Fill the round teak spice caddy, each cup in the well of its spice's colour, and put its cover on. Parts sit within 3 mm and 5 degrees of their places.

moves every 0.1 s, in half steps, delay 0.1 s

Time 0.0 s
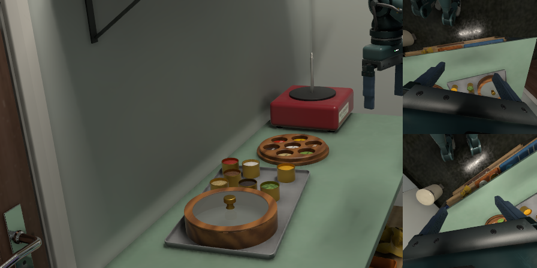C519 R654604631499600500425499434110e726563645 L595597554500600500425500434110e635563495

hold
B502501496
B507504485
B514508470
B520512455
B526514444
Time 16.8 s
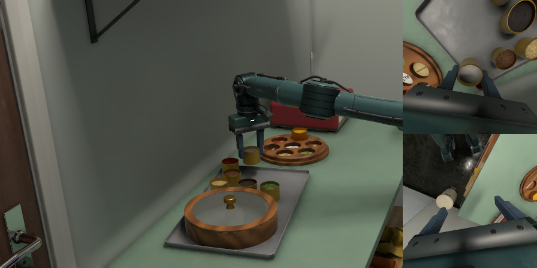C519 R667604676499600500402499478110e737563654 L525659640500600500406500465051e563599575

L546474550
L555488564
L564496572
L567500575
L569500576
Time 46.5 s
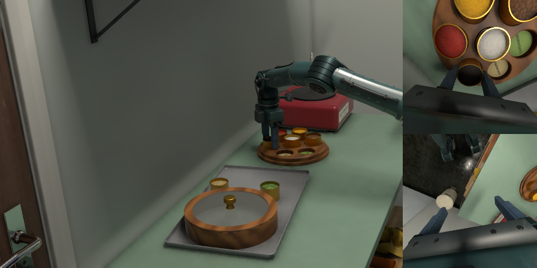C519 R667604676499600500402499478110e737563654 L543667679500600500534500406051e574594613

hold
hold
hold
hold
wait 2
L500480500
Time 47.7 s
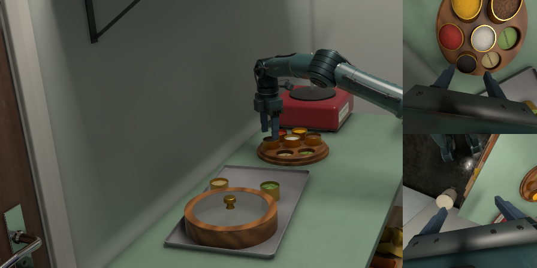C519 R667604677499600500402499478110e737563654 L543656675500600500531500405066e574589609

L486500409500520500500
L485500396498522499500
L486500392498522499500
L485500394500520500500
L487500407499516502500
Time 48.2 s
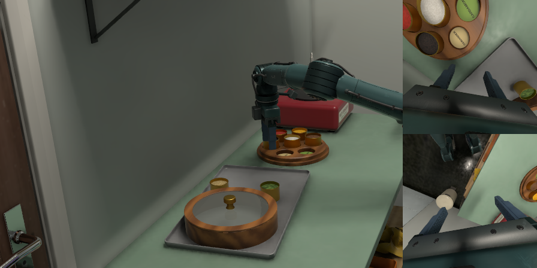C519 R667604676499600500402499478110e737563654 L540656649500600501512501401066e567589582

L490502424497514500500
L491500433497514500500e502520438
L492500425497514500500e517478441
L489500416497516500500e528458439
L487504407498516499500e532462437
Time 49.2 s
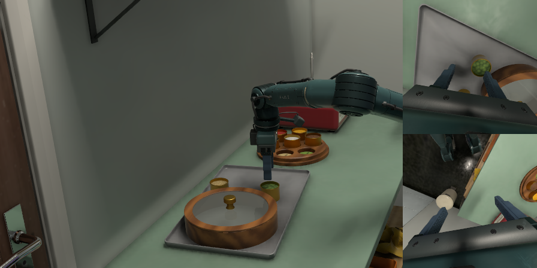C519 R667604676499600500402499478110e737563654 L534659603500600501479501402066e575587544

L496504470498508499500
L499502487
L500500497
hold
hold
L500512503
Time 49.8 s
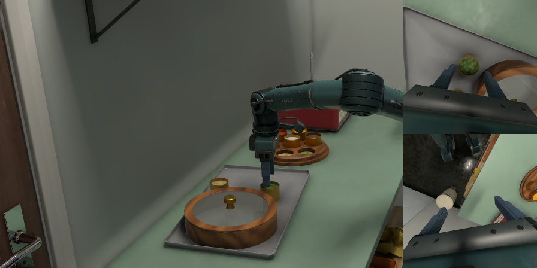C519 R667604676499600500402499478110e737563654 L533659597500600500474500403066e578586540

L499524504
L499534504
L499538502
L500534500
L500524500
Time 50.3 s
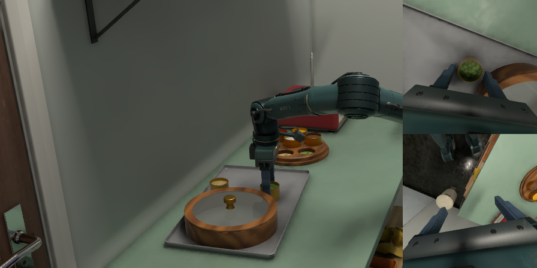C519 R667604676499600500402499478110e737563654 L533667598500600500475500403066e576588541

L500512500
hold
hold
L500500500500500503475
hold
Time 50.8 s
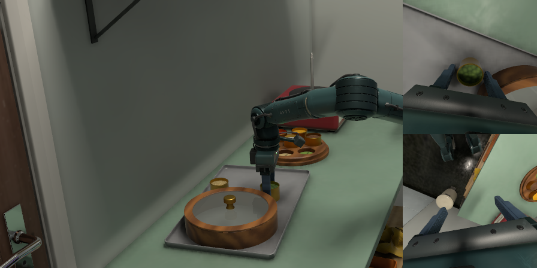C519 R667604676499600500402499478110e737563654 L533669598500600500475500403066e576589542

L500498500500500500500
hold
hold
L500500500
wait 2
L500492500
L500480500
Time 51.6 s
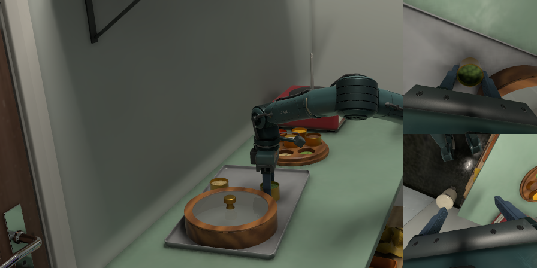C519 R667604676499600500402499478110e737563654 L533669598500600500474500403051e576589541

L500462500
L502448501
L506440509500504500500
L511442520500510500500
L521458539500520500500
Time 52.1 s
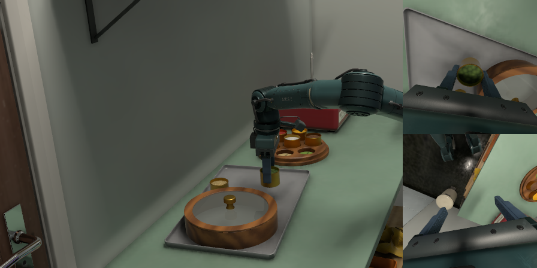C519 R667604676499600500402499478110e737563654 L534657599499600500472500404051e578586540

L533476558501528498500
L541490573498534499500
L544496583500534500500
L545500588500532500500
L545500586501532498500
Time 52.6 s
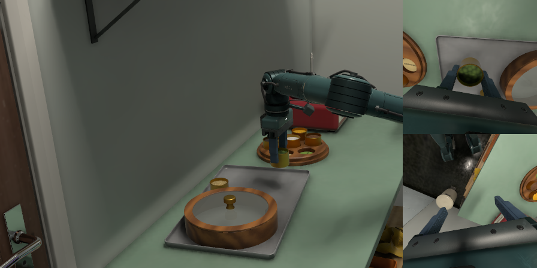C519 R667604676499600500402499478110e737563654 L543652615500600500450499414051e573589547

L542502579501530498500
L536500570502526501500e470548552
L534500563502524501500e476544551
L529500555500520500500e485516548
L526498550501518498500e500466544
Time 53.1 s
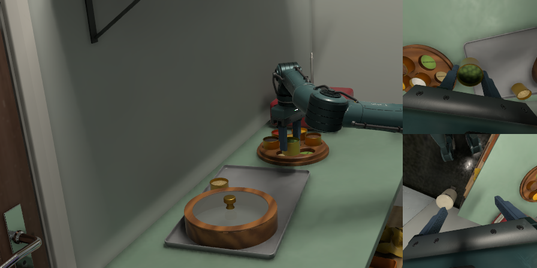C519 R667604676499600500402499478110e737564654 L554653637500600500427499431051e564601561

L528498554503520500500e511440547
L536502567502524501500
L542506579500530500500
L544508580501534498500
L539508572503532500500
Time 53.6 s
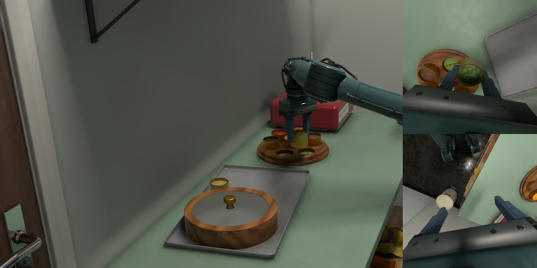C519 R667604676499600500402499478110e737563654 L563654654500600499414499450051e567589578

L528504554503526500500
L518502533500518500500
L508500516
hold
hold
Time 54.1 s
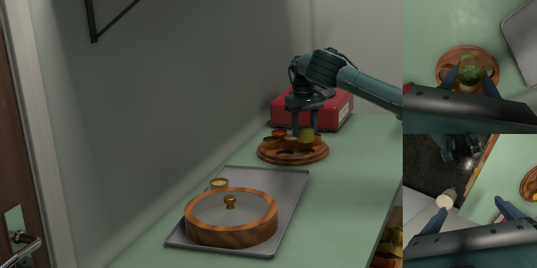C519 R667604676499600500402499478110e737563654 L569655664500600499406500465051e570584591

hold
L500500500
L502504501
L502516504
L504528505
L504538505
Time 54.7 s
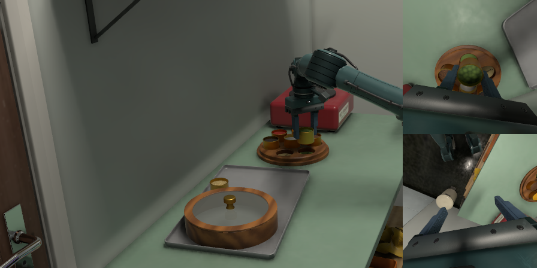C519 R667604676499600500402499478110e737563654 L569656665500600499406500465051e570584592

L503538502
L502534501
L500528500
L500520500
L500512500
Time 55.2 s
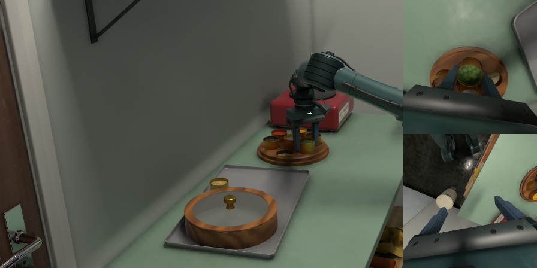C519 R667604676499600500402499478110e737563654 L570666665500600499406500465051e569587594

L500506500
L500504500500500500510
hold
hold
hold
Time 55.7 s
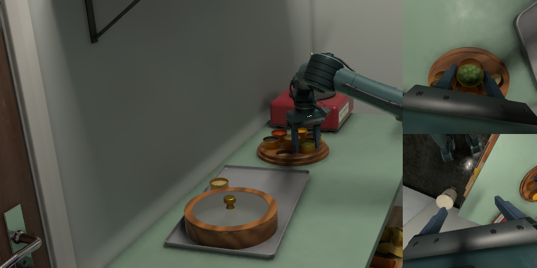C519 R667604676499600500402499478110e737563654 L570668665500600499406500465061e569588595

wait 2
L500478500
L498454499503500500503
L490444493
L480452483500500500504
L462472471
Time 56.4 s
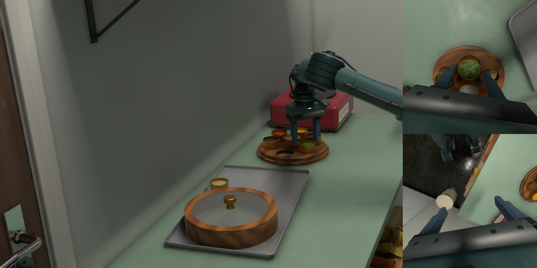C519 R667604676499600500402499478110e737563654 L569660665500600501406500465064e569586591

L447490457500500500503
L429500445
L421500439
L419500435
L419500435
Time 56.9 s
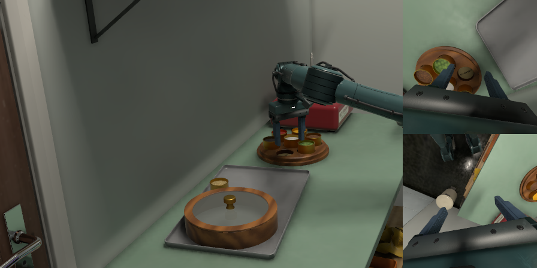C519 R667604676499600500402499478110e737563654 L553656653500600501406501465070e565592578

L419502435
L419502435
L415502433
L417502434
L419506435e497540483
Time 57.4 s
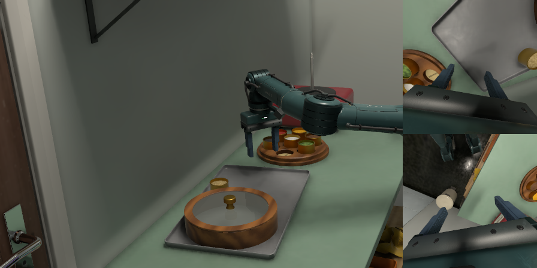C519 R667604676499600500402499478110e737563654 L531656635501600501406501465070e562607566

L419508435e501508488
L419510435e502478497
L419508435e502476504
L426506442
L436508452
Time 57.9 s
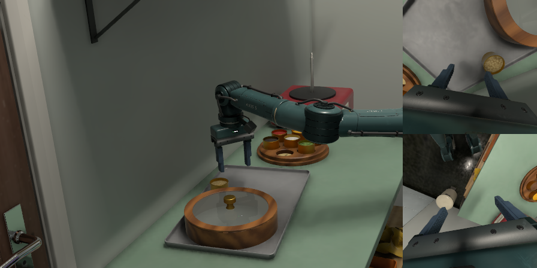C519 R667604676499600500402499478110e737563654 L510659618501600501406501465070e562609564

L454506468
L472502480
L487502491
hold
hold
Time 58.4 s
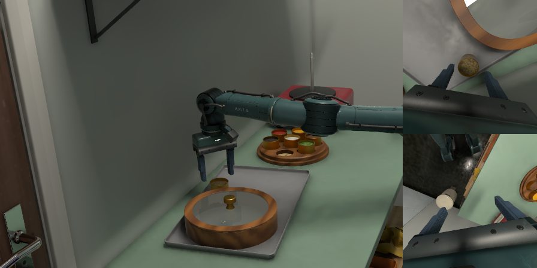C519 R667604676499600500402499478110e737563654 L499660609500600501406500465070e562607568

hold
L502510504
L505522506
L505532503
L502536501
L500530500
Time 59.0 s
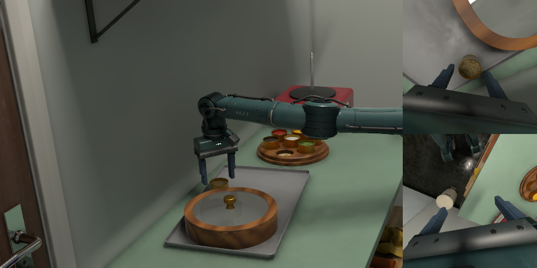C519 R667604676499600500402499478110e737563654 L500664610500600501406500465070e562609567

L500522500
L500512500
L500504500497500500500
hold
L500500500500500500471
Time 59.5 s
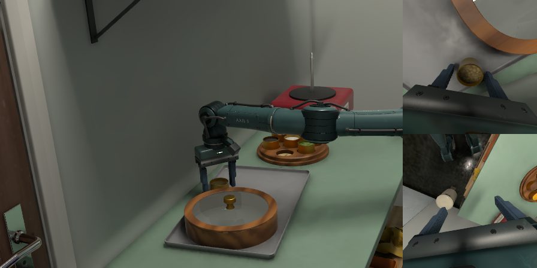C519 R667604676499600500402499478110e737563654 L500669610500600500406500465070e561610568

hold
hold
hold
hold
hold
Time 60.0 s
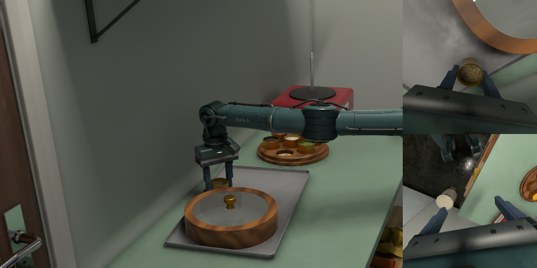C519 R667604676499600500402499478110e737563654 L500669610500600500406500465051e561610568

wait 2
L500492500
L500480500
L500462500
L502448501
L507440507
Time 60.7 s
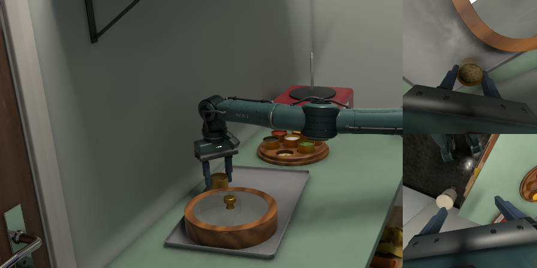C519 R667604676499600500402499478110e737563654 L499664610500600500406500465051e561609568

L517444517500498500500
L533458533500496500500
L548476546500494500500
L559488559500494500500
L566496569501494498500
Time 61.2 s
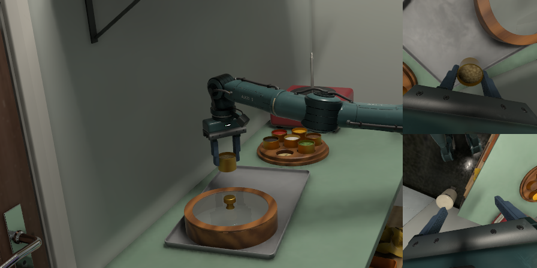C519 R667604676499600500402499478110e737563654 L508653619499600500408499462051e562604567

L569500571501494498500
L571500573501494498500
L569500571501494498500
L570500574500494500500
L570500574500494500500
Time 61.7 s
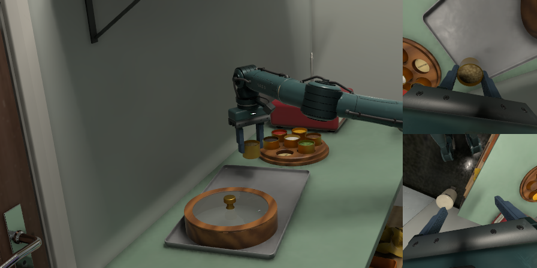C519 R667604676499600500402499478110e737563654 L527653638500600500410500457051e563598571

L569502571501494498500
L569504571503494500500
L568506570503496500500
L562506564501496498500
L554508555500494500500
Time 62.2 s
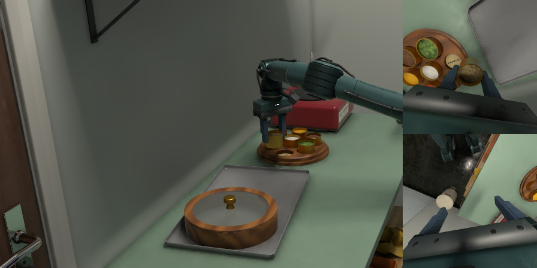C519 R667604676499600500402499478110e737563654 L546654657500600500412500452051e567589584

L537506541
L523502526501498498500
L510500510
hold
hold
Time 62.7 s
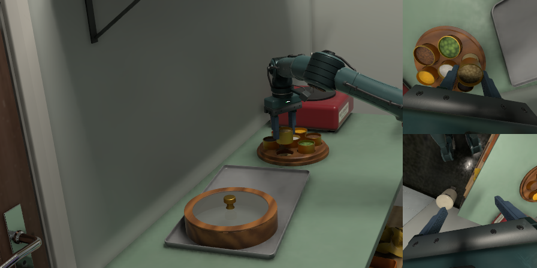C519 R667604676499600500402499478110e737563654 L553655665500600500414500450051e569586593

hold
L497510500
L497524500
L497536500
L499540502
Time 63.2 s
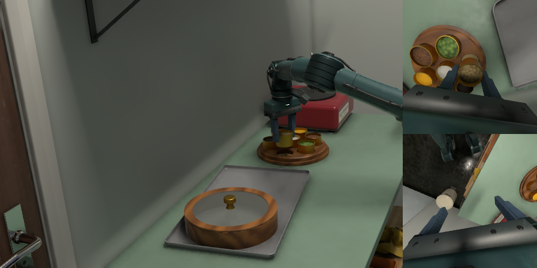C519 R667604676499600500402499478110e737563654 L553657665500600500414500450051e569587593

L499534502
L500528500
L500520500
L500516500
L500508500
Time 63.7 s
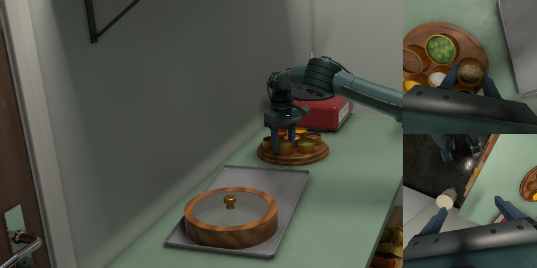C519 R667604676499600500402499478110e737563654 L552666665500600500414500450051e568590595

L500504500500500500510
hold
hold
hold
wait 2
L501492498
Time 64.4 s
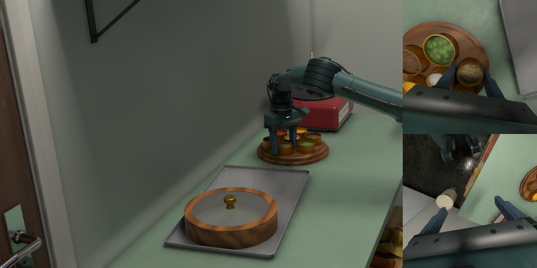C519 R667604676499600500402499478110e737563654 L552667665500600500414500450061e568590595

L501482498
L500464500
L498446499500500500496
L495438489
L489442475499500502494
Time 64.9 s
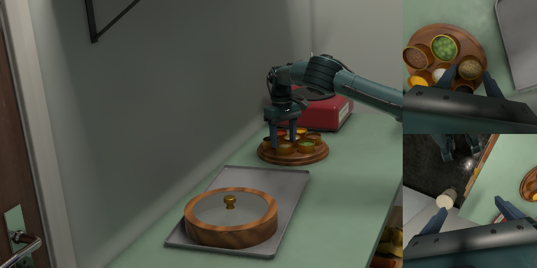C519 R667604676499600500402499478110e737563654 L552660665500600500414500450061e569588593

L478458452e495492452
L467474432e487510432
L457488413e481530416
L455498404500498500500e480548410
L462500419e484554425
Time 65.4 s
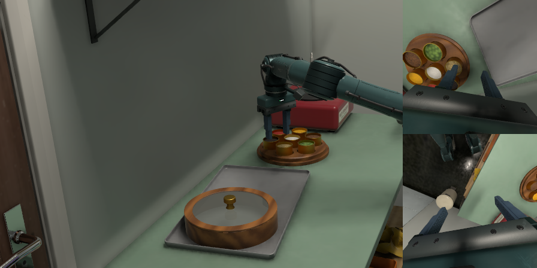C519 R667604676499600500402499478110e737563654 L545650650500600500414500450055e566589578

L471502438500500500497e487560446
L475502448e490560459
L477502449497500500500e497542463
L475500445e507504463
L472500439e516472457
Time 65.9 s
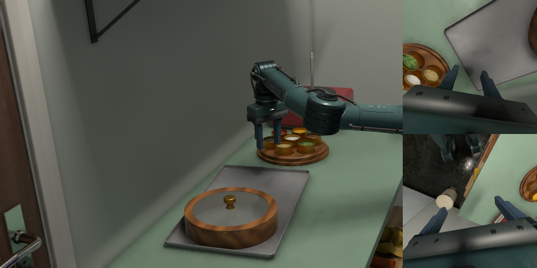C519 R667604676499600500402499478110e737563654 L537650633500600501414500449052e563604563

L470498435
L464500423
L457502408
L453500400
L453500398
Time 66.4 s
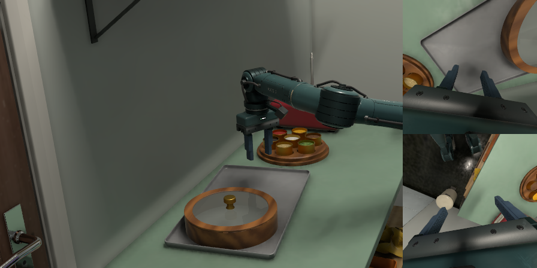C519 R667604677499600500402499478110e737563654 L528650613500600500414500449052e569595550

L453500398
L453502398
L451502399
L451502399
L457502405
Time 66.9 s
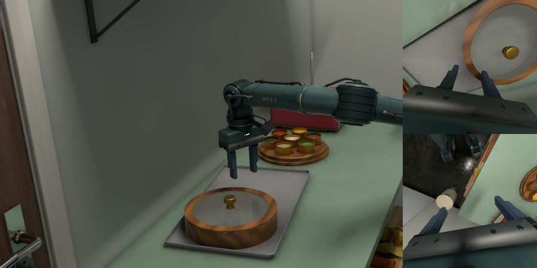C519 R667604676499600500402499478110e737563654 L516650588500600500414500449052e575592540

L463500417
L471500438
L481500462
L491500481
hold
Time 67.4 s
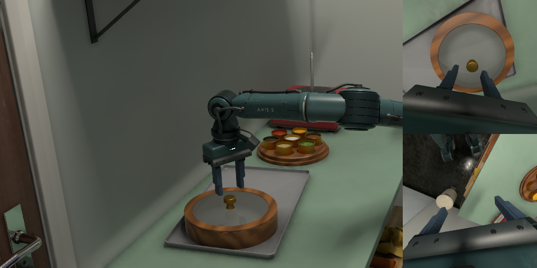C519 R667604676499600500402499478110e737563654 L506650566500600500414500449052e575594538

hold
hold
L499512502
L499524502
L499534502
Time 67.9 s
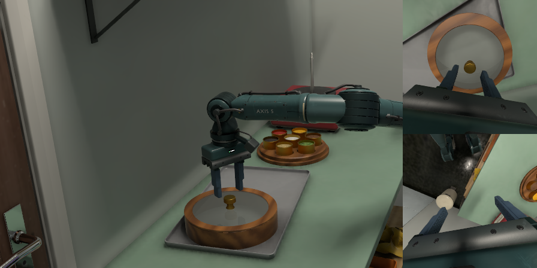C519 R667604676499600500402499478110e737563654 L505652565500600500414500449052e575594538

L499538502
L500532500
L500524500
L500512500
hold
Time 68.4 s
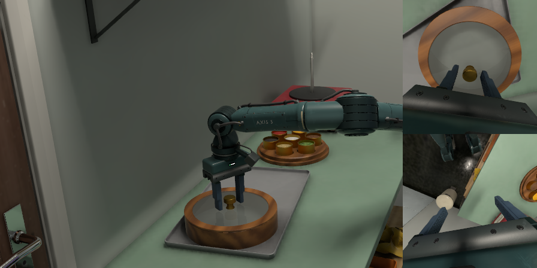C519 R667604676499600500402499478110e737563654 L505660566500600500414500449052e575597537

hold
L500500500500500500467
hold
hold
hold
hold
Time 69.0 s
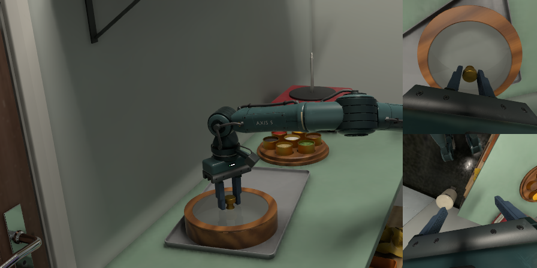C519 R667604676499600500402499478110e737563654 L505660566500600500414500449034e575597538

hold
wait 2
L500492500
L502480501
L506458509e505480503
L512442521
